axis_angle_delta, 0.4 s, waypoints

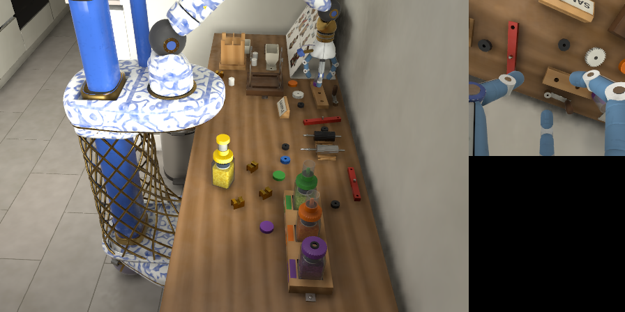R 558 195 139, 0 0 -100, 7 100 0, 65, tips 0 -41 146, 35 20 146, -35 20 146. Base. Camera 339 -1257 943, -4 77 -63, 100 7 1

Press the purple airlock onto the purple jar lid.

position: 2.1 16.0 -3.9; rotation: 0.70 -0.70 0.11 0.4; gripper: 6.5; thumb: 0.0 -0.1 0.0; index: 0.0 0.0 0.0; middle: 0.0 0.0 0.0
base: 0.0 0.0 0.0
